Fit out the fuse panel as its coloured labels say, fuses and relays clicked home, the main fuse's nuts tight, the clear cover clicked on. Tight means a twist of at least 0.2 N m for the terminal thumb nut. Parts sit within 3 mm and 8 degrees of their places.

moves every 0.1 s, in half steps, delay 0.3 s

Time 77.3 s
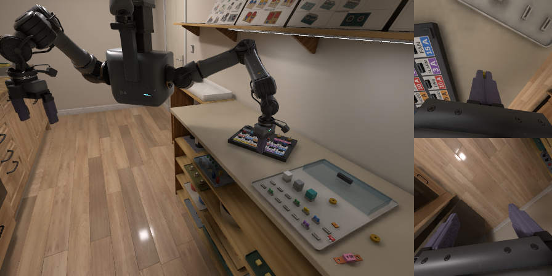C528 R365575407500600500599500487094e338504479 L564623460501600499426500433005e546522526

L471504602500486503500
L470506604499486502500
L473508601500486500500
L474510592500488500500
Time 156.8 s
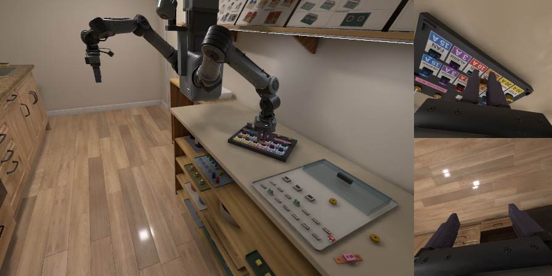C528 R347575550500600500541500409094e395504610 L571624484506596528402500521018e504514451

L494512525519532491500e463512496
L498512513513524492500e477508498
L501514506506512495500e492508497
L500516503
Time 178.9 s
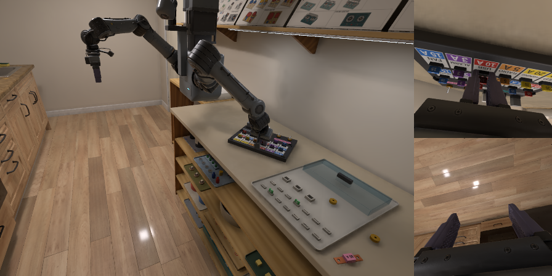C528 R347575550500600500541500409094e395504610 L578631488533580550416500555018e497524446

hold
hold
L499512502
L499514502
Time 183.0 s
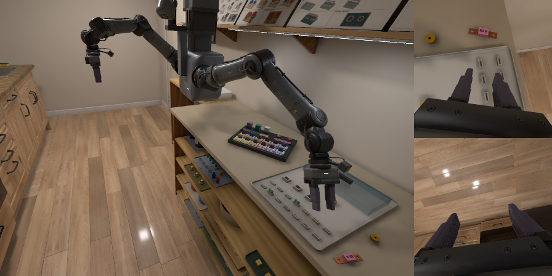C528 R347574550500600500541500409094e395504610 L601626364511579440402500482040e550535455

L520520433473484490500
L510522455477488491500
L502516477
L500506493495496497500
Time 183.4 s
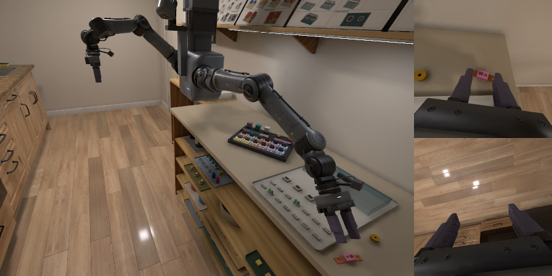C528 R347574550500600500541500409094e395504610 L608630341528558424406499465040e548557449

hold
hold
L502516501
L502528501
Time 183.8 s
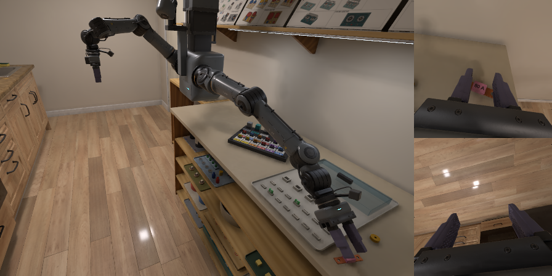C528 R347574550500600500541500409094e395504610 L608632338532553421407500462040e545562448

L499528502
L502522501
L502512501
hold
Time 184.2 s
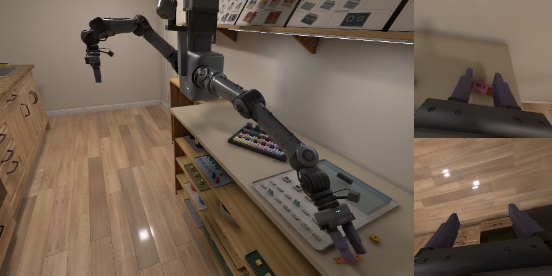C528 R347575550500600500541500409094e395504610 L608636338532553421407500462040e543568447

L500500500
L500500500500500500460
hold
hold
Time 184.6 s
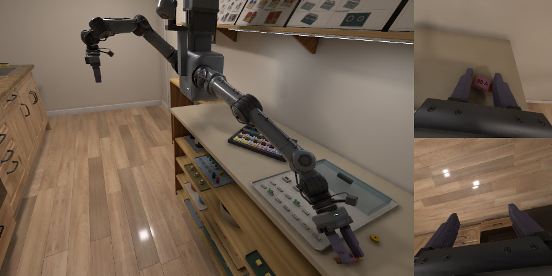C528 R347575550500600500541500409094e395504610 L608638338532553421407500462040e542570447

hold
hold
hold
hold
hold
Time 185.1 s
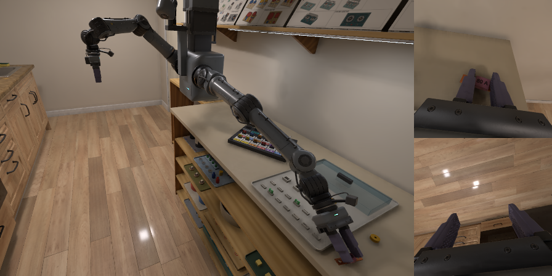C528 R347575550500600500541500409094e395504610 L608638338532553421407500462027e542570447

L500488500
L503470502500498500500
Re501500498 L508458516498490499500e523418509
L507458532500482500500
L500458552502474501500
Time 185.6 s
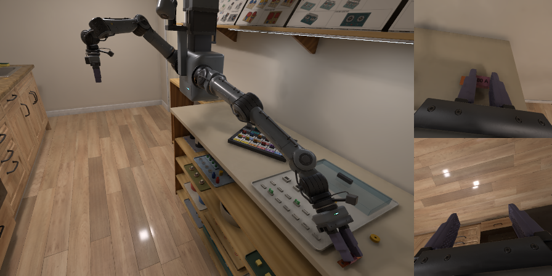C528 R347574550500600500541500409094e395504610 L608635338533553421408500461027e544565447

L504460577502468501500
L508466596502466501500
L509474605500464500500
L511480606500462500500
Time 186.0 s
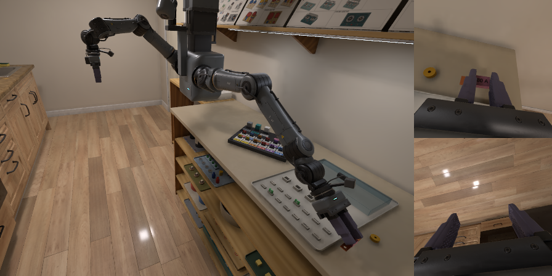C528 R347574549500600500541500409094e395504610 L610626350547553429416500445027e549542452

L512482607500462500500
L513484610500462500500
L514488611501460498500
L514490611501460498500
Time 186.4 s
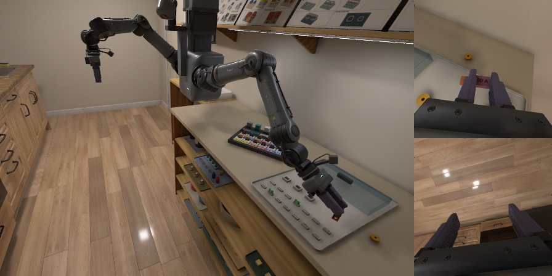C528 R347575550500600500541500409094e395504610 L611620373563553443434499425027e551526460

L512492611500460500500
L512494614500460500500e512484521
L513494612500460500500
L510494613500460500500
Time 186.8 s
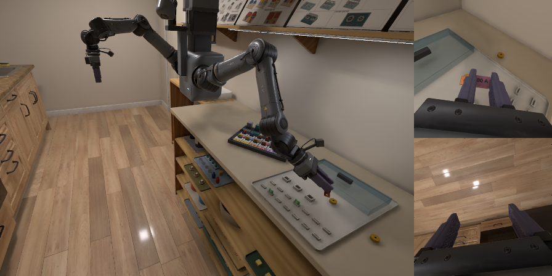C528 R347575550500600500541500409094e395504610 L613618397577553464457500410027e552519465

L509496615500460500500
L509496615500462500500
L509498615501460498500
L508498613501460498500
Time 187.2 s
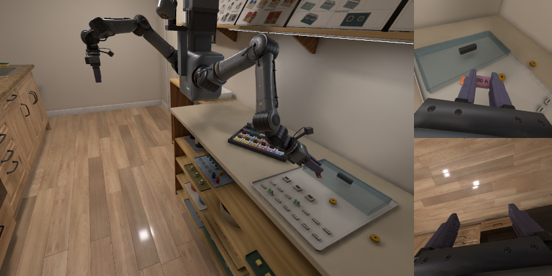C528 R347575550500600500541500409094e395504610 L614616421584553486484500401027e554516469

L508498613500460500500
L508500613500460500500e499490509
L507500615498460499500e490490503
L504500616500460497500
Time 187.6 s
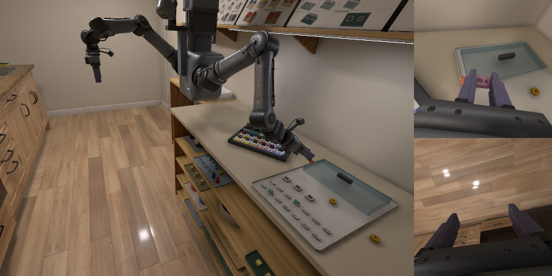C528 R347575550500600500541500409094e395504610 L615615445584553510511500401027e555514472

L504502616501462498500
L503504613500462500500e494492501
L502504612500462500500e494492501
L500504610500462500500
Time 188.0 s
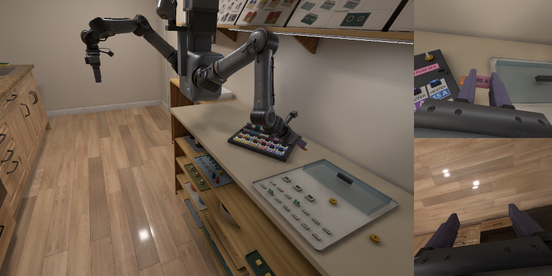C528 R347575550500600500541500409094e395504610 L616616470579552533539500408027e554512474

L500506610500462500500e504500505
L500508603500462500500e496502495
L497510594500462500500e493508485
L497512576500466500500e499514484
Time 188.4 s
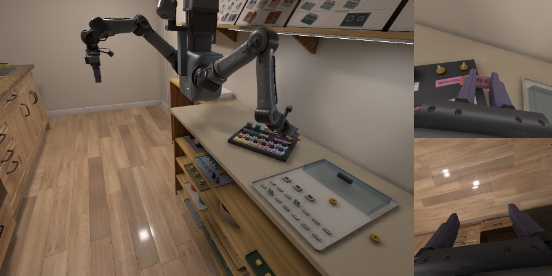C528 R347575550500600500541500409094e395504610 L616617494566552554563499422027e554511475

L496514554502470501500
L497516532500478500500
L498518513500490500500
L499514502
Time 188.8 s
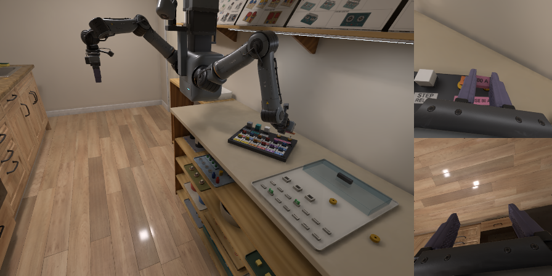C528 R347574550500600500541500409094e395504610 L615620511550552569581500441027e554514472

hold
hold
hold
L500502500
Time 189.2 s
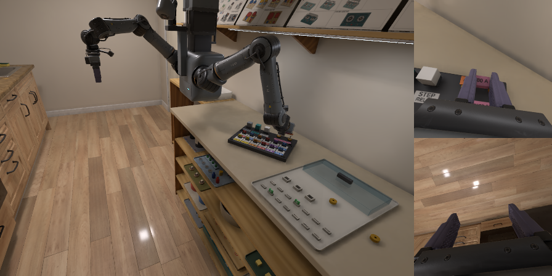C528 R347575550500600500541500409094e395504610 L615622513547552571584500445027e556516471

L500508500499500502500
L500512500
L500512500
L500510500
L500510500
L500512500
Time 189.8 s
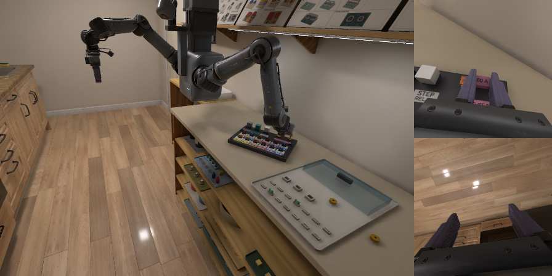C528 R347575550500600500541500409094e395504610 L615624513546553571584500445027e557518471

L500512500
L500512500
L500510500
L500510500
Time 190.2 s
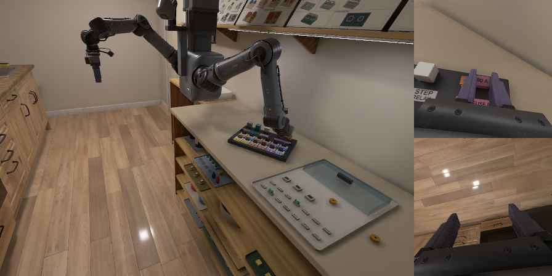C528 R347575550500600500541500409094e395504610 L615627513546553571584500445027e557520470

L500508500
L500506500
hold
L500502500
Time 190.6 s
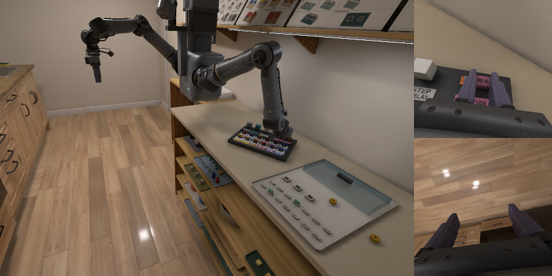C528 R347575550500600500541500409094e395504610 L615629513546553571584500445027e558522469

hold
L500502500500500500510
L500502500500500500507
hold
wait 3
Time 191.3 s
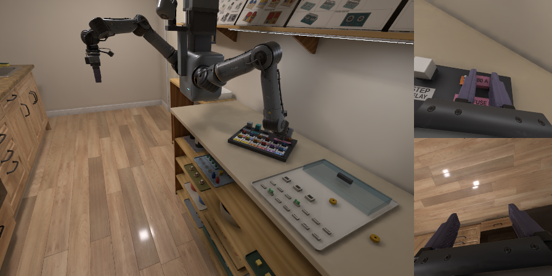C528 R347575550500600500541500409094e395504610 L615629513547553571584500445030e558522469

L500498500
L500484500
L500466497499500502496
L500448490492500504500
L497436476487500508500e465422536
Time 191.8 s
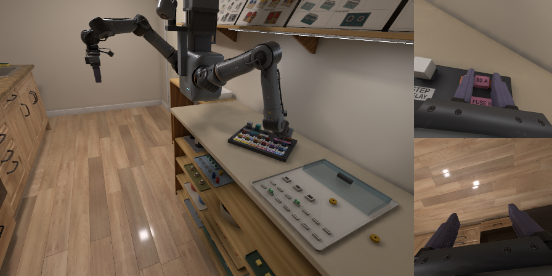C528 R347575550500600500541500409094e395504610 L615628513547553571584500445034e557521469

L493428451482500512500e433420519
L487428425477500515500e411428501
L485438404473500518500e408446491
L484452391472500519500e419464486
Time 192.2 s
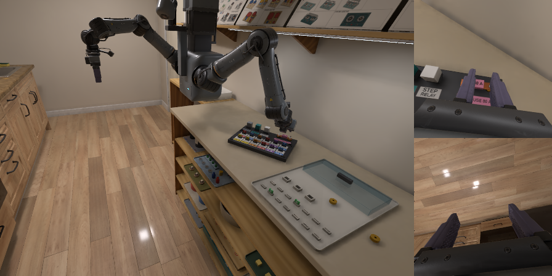C528 R347575550500600500541500409094e395504610 L614615507543562566583500445030e549506475

L481464381471500521500e433480484
L479472377471500521500e450490487
L480480376471500521500e480492503
L480486376469500520500e514490522
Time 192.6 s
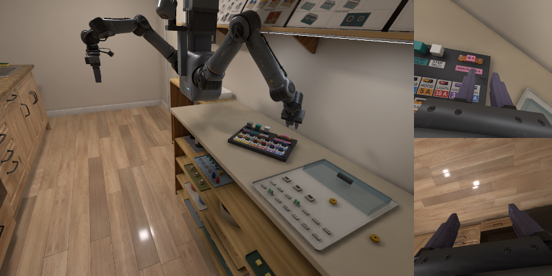C528 R347574550500600500541500409094e395504610 L611603484534579551583500445030e531497472

L482492374469500520500e538492529
L480498373468498521500e549500528
L481502371468498521500
L480506376469500520500
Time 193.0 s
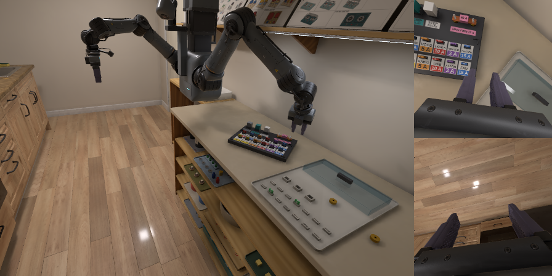C528 R347574550500600500541500409094e395504610 L606600456521593531583500444030e531495475

L483512390473500518500
L486518409477500515500
L489522433481500513500
L493522458486498510500
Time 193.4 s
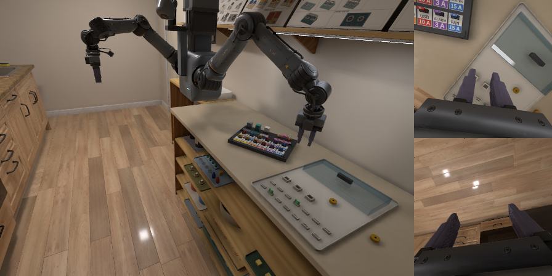C528 R347575550500600500541500409094e395504610 L602600430507599510583500445030e542499478

L497514480492498504500
hold
hold
hold
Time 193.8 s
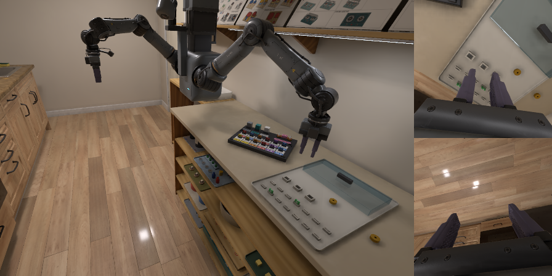C528 R347575550500600500541500409094e395504610 L600604420500600500584500445030e549503479

hold
hold
L500502503
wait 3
B501500502
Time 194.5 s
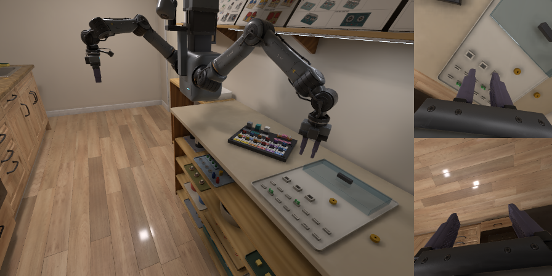C528 R347575550500600500541500409094e395504610 L600604420500600500584500445030e549503479

B503500513
B505499529
B508499545
B511499557
B512498562
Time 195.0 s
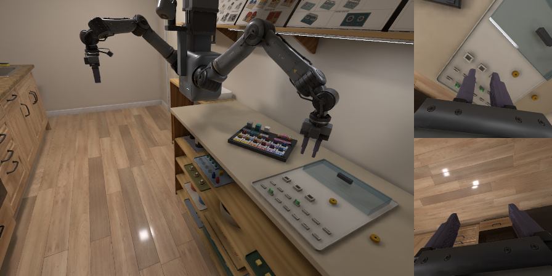C528 R348574543500600500545500411094e393504606 L605604424500600500586500449030e553503482

B512498561
B511499554
B508499541
B504500524
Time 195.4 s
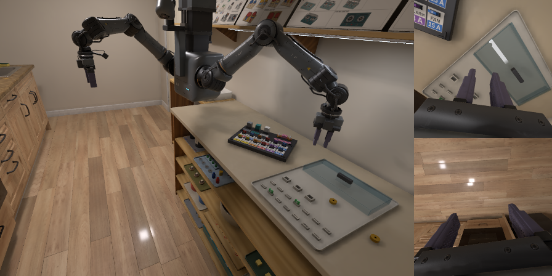C528 R352575517500600500560500420094e386504586 L627604447500600500594500465030e565503493

hold
hold
hold
hold
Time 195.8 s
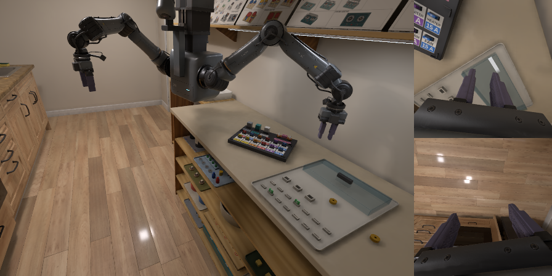C528 R356575505500600500567500426094e384504577 L636604458500600500596500473030e570503499

hold
L496506478500510500510
L490512451500522500500
L484516430500530500500
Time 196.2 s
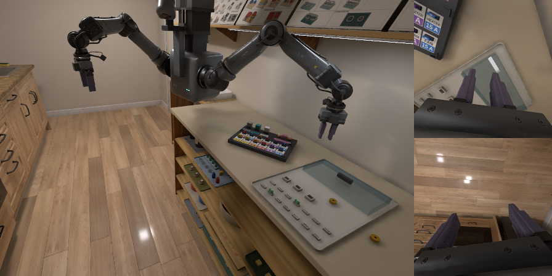C528 R356575506500600500567500426094e384504577 L636604458500600500596500473030e570503499

L483520414500538500500
L480528397500544500500
L479532384500550500500
L477536381500552500500
